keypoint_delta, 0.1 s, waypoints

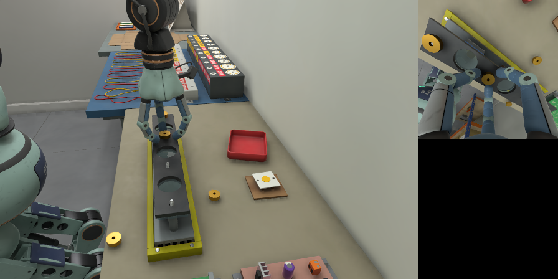R -94 312 535, 1 100 -1, 31 -1 -95, 33, tips 0 -24 147, 21 13 146, -21 13 147. Base. Camera 414, 1 52 85, 100 -1 0

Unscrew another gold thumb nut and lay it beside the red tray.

R500500499540500503459501499t500499500i500500500m499501500 B500500500
